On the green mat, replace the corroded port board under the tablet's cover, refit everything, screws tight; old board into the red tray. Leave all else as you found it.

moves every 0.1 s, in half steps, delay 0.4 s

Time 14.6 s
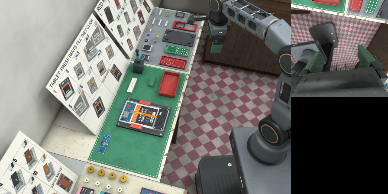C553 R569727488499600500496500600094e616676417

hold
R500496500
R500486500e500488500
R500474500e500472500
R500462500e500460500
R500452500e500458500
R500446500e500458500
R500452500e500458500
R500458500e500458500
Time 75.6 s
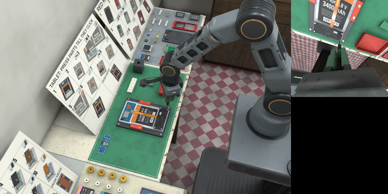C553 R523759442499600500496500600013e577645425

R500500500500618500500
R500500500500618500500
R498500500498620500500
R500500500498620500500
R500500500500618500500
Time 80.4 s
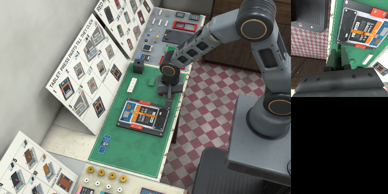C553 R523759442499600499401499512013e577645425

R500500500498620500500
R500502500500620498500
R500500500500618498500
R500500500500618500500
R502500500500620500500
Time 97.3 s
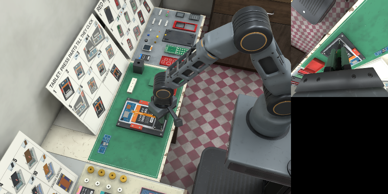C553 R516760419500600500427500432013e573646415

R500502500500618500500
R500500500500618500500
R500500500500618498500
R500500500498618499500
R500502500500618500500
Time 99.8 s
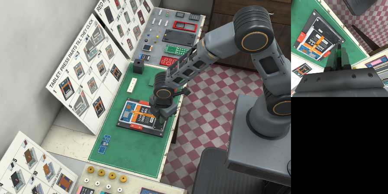C553 R516760419499600500564500423013e573646415

R500508500500452500500
R500506500500410500500
R500506500500386500500
R500506500500380500500
R500506500500380500500
R500506500500380500500
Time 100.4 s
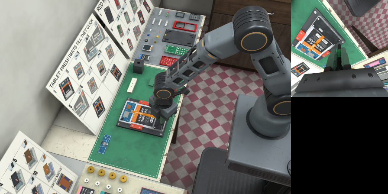C553 R516760419499600500580500440013e573646415

R500506500500380500500
R500506500500380500500
R500506500500380500500
R500506500500380500500
R500506500500380500500
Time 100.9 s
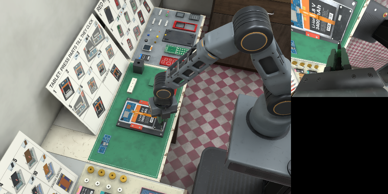C553 R517760419500600499591501542013e573647415

R500506500500380500500
R500506500500380500500
R500506500500380500500
R500506500500380500500
R500506500500380500500
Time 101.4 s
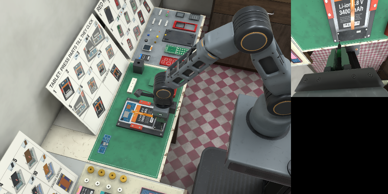C553 R517760419500600499505501600013e572647415

R500506500500380500500
R500506500500380500500
R500506500500380500500
R500506500500380500500
R502506500500380500500
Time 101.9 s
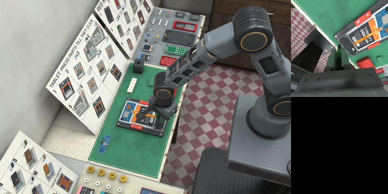C553 R516760419500600500414500551013e572647415

R502504500500388500500
R502498500500428500500
R500494500500480500500
R500492500500542498500
R500494500498592499500
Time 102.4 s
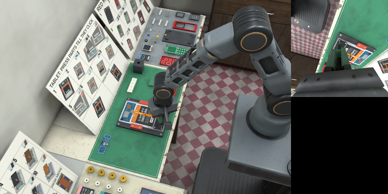C553 R516760419500600500414499448013e573646415

R500498500500614500500
R500500500500618500500
R502500500500618500500
R502500500500618500500
R500500500500618500500
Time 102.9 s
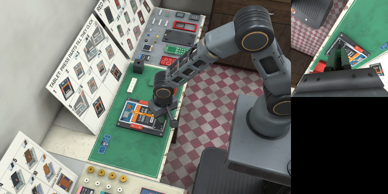C553 R516759419500600499405500470013e573646415

R500500500500618498500
R500502500500618498500
R500502500500618500500
R500500498500618500500
R500500500500618500500
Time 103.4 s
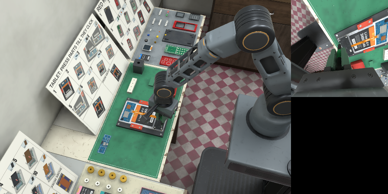C553 R517759419499600500428500570013e573646415

R500500500500620500500
R500500500500618500500
R500500500500618500500
R500500500500618500500
R500500500500618500500
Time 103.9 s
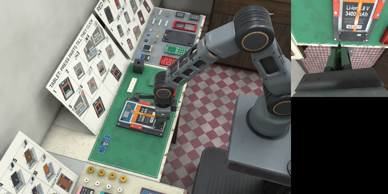C553 R517759419500600500528500596013e573646415

R500500500500618500500
R498500500500618500500
R498500500500620500500
R500500500500620500500
R500502500500610500500
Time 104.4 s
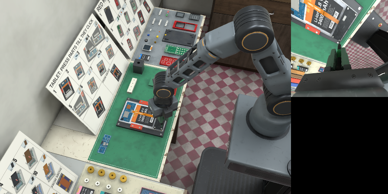C553 R517759419500600500598500520013e573646415

R500500500500570500500
R500500500
R500500500500504500500
hold
hold
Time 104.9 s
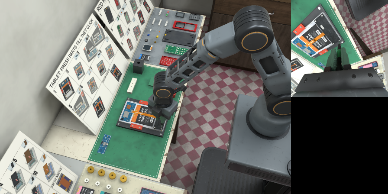C553 R516760419500600499568500426013e573646415

R500504500
R500508500500492500500
R500508500500452500500
R502506500500410500500
R502506500500386500500
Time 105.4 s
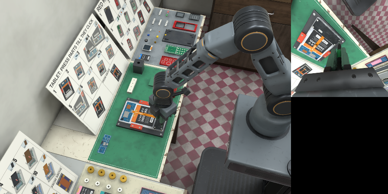C553 R516760419500600499564500423013e573646415

R500506500500380500500
R500506500500380500500
R500506500500380500500
R500506500500380500500
R500506500500380500500
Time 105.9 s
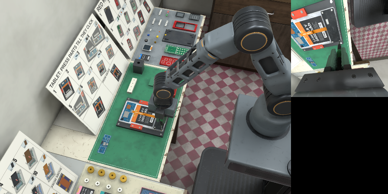C553 R516760419500600500599500489013e572647415

R500506500500380500500
R500506500500380500500
R500506500500380500500
R500506500500380500500
R500506500498380500500
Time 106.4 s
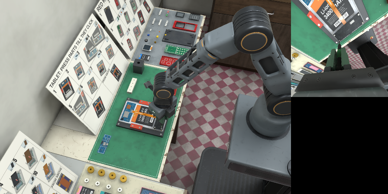C553 R517760419500600500556500583013e572647415

R500506500498380500500
R500506500500382500500
R500506500500380500500
R500506500500380500500
R500506500500380500500
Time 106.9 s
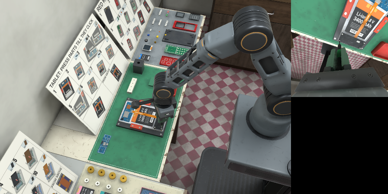C553 R517760419500600499453501588013e573647415

R500506498500380502500
R500506500500380500500
R500506500500380500500
R500504500500388500500
R502498500500428500500
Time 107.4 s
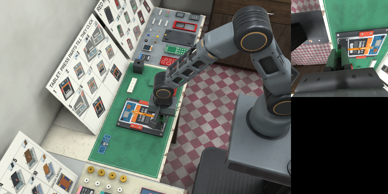C553 R516760419500600500400500500013e573647415

R500494500500480500500
R502492500500544500500
R500494500500592500500
R500498500500614500500
R500500500500618500500
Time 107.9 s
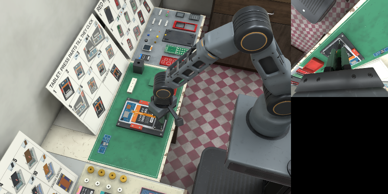C553 R516760419500600500426500433013e573646415

R500500500500618500500
R500500500498618500500
R500500500498618500500
R500500500500618498500
R500500500500618498500
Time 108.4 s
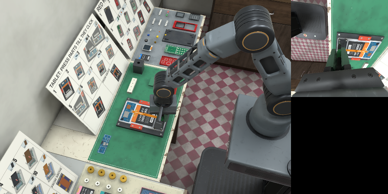C553 R517759419500600500403500523013e573646415

R500502500500618500500
R500502500500618500500
R500500498500618500500
R500500498500618500500
R500500500500620500500
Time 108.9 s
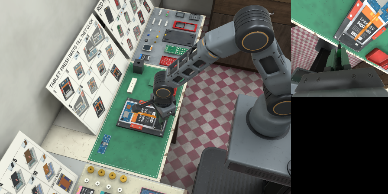C553 R516759419500600499475501597013e573646415

R500500502500620500500
R500500500498618500500
R500500500498618500500
R500500500500618500500
R500500500500620500500
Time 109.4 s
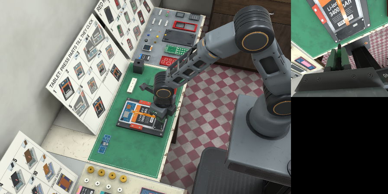C553 R516759419500600500574500567013e573646415

R500500500500618500500
R500500500500618500500
R500502500500612498500
R500502500500570500500
R500500500500526500500
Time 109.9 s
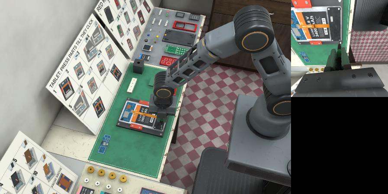C553 R516759419499600499594500466013e573646415

R500498500
hold
R500500500500500500500
hold
R500504500
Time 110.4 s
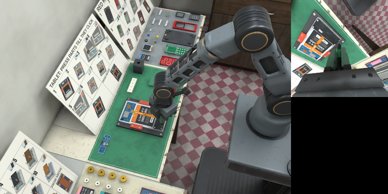C553 R516759419500600499564500423013e573646415

R500508502
R500508502500474500500
R500506500500428500500
R500506500500394500500
R500506500500382500500
R500506500500382500500
R500506500500380500500
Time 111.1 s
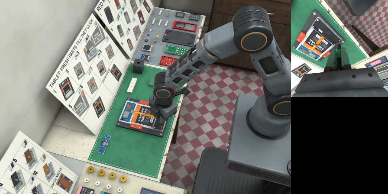C553 R516760419500600499574500432013e572647415

R500506500500380500500
R500506500500380502500
R500506500500380502500
R500506500500380500500
R500506500500380500500
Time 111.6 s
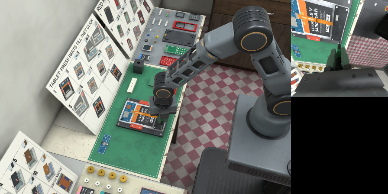C553 R516760419500600499595500531013e572647415

R500506500500380500500
R500506500500380500500
R500506500500380500500
R500506500500380500500
R500506500500380502500
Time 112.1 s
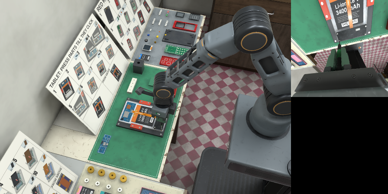C553 R517760419500600499517501599013e573646415

R500506500500380500500
R500506500500380500500
R500506500500378500500
R500506500500380500500
R500506500500380500500
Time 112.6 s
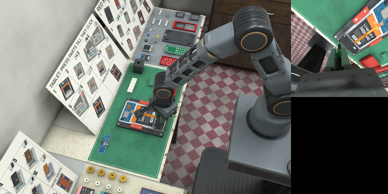C553 R517760419500600499421500561013e573646415

R500506500500380500500
R502502500500406500500
R502496500500452500500
R502492500500512500500
R500492500500570500500
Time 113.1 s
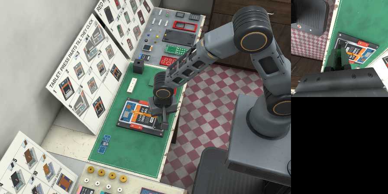C553 R516760419500600499409500458013e572647415

R500496500500606500500
R500500500500616500500
R500500500500618500500
R500500500500618500500
R500500500498618500500
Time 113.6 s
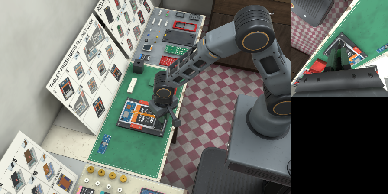C553 R516759419500600500409499459013e574646415

R500500500498618500500
R500500500500618498500
R500502500500618498500
R500502500500618500500
R500500500500620500500
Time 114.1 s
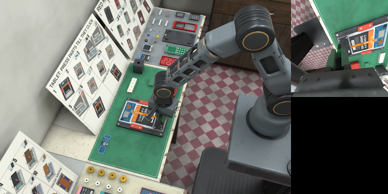C553 R517759419499600499421500562013e574646415

R500500498500620500500
R500500498500618500500
R500500500500618500500
R500500502498618500500
R500500500498618500500
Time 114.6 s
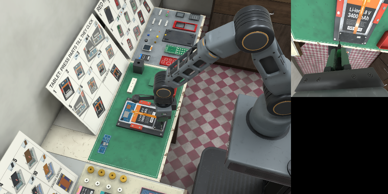C553 R517759419500600499518501598013e573646415

R500500500500618500500
R500500500500618500500
R500502500500620500500
R500502500500620500500
R500500500500618498500
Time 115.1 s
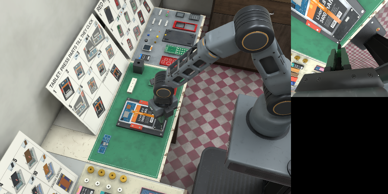C553 R517759419499600499595501530013e573646415

R500500500500592500500
R500500500500548500500
hold
hold
hold
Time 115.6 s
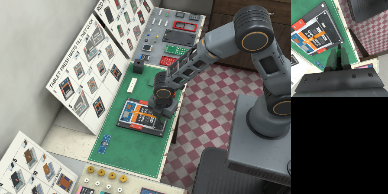C553 R516759419500600499572500431013e573646415

R500504502
R500510502500492500500
R500508500500452500500
R500506500500408500500
R500506500500386500500
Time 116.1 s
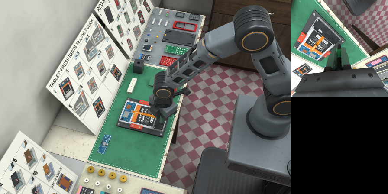C553 R516760419500600499564500423013e573646415

R500506500500380500500
R500506500500380500500
R500506500500380500500
R500506500500380500500
R500506500500380502500
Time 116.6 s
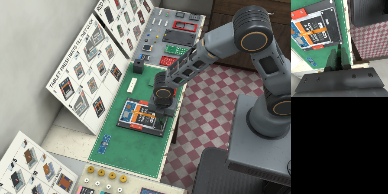C553 R516760419500600499599500488013e573646415

R500506500500380502500
R500506500500380500500
R500506500500380500500
R500506500500380500500
R500506500500380502500
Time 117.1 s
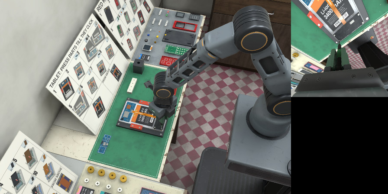C553 R517760419499600499557501582013e573646415

R500506500500380502500
R500506500500380500500
R500506500500380500500
R500506500500380500500
R500506500500380502500
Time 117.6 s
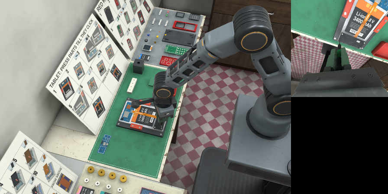C553 R517760419499600499453500588013e573646415

R500506498500380500500
R500506498500380500500
R500506500500380500500
R500504500500388502500
R500498500500428500500
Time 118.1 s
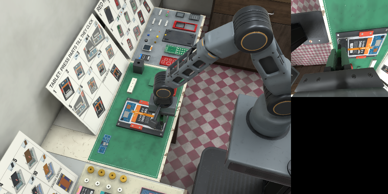C553 R516760419500600499400500500013e573646415

R500494500500478500500
R500492500500542500500
R502494500500592500500
R500498500500614500500
R500500500500618500500
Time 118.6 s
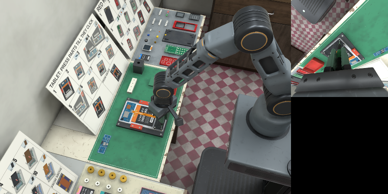C553 R516759419500600499426499433013e573646415

R500500500500618500500
R502500500500618498500
R500500500500618498500
R500502500500618500500
R500502500500618500500
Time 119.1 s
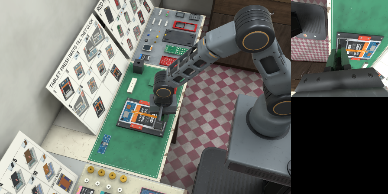C553 R516759419499600500403500523013e574646415

R500500500500618500500
R500500500500618500500
R500500500500618500500
R500500500500620500500
R500500500500620500500
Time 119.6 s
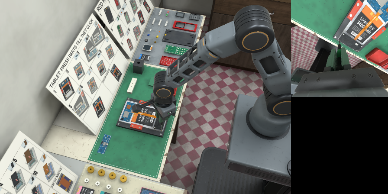C553 R517759419500600500475500597013e573646415

R500500498500618500500
R500500498498618500500
R500500500498618500500
R500500502500618500500
R500500500500618500500
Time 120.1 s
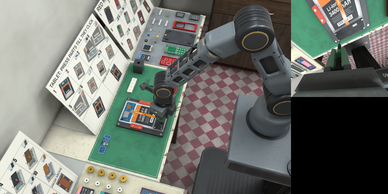C553 R517759419500600500574500567013e573646415

R500502500500620500500
R500502500500618500500
R500500500500610500500
R500500500500570500500
R500500500500528500500
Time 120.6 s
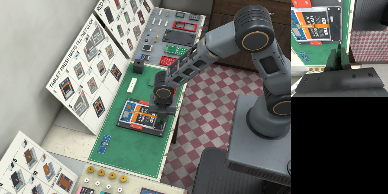C553 R516759419499600499594500466013e573646415

hold
hold
R500504500
R500510500500492500500
R500508500500454500500
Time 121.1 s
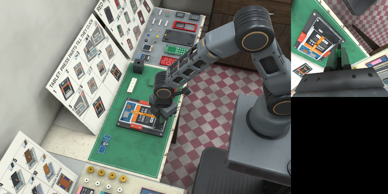C553 R516759419499600499564500423013e573646415

R500506500500412500500
R500506500500390500500
R500506500500386500500
R500506500500386500500
R500506500500386500500
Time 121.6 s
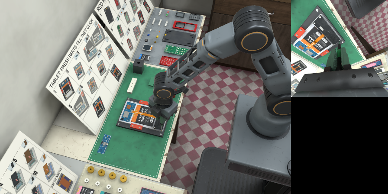C553 R516760419499600500585500447013e573646415

R500506500500384500500
R500506500500384500500
R500506500500384500500
R500506500500384500500
R500506500500386500500
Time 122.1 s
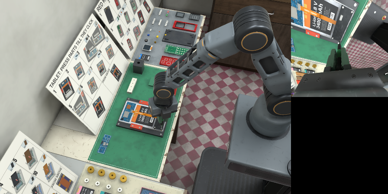C553 R517760419500600499589501546013e573646415

R500506500500386500500
R500506500500384500500
R500506500500384500500
R500506500500384500500
R500506500500384500500
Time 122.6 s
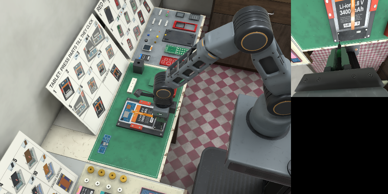C553 R516760419500600499505501600013e573646415

R500506500500384500500
R502506500500386500500
R502506500500386500500
R500506500500392500500
R500506500500430500500
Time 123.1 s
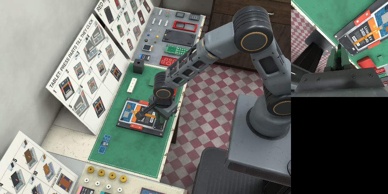C553 R516760419500600500416500554013e573646415

hold
R502506500500494500500
hold
hold
R500498500500496498500
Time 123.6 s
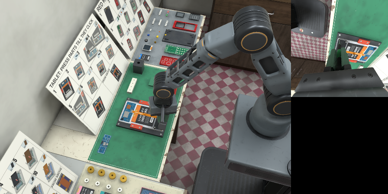C553 R516760419500600500401499486013e573646415

R500492500500500498500
R498488500498534500500
R496486501500572500500
R492490502500600500500
R490496502500612500500
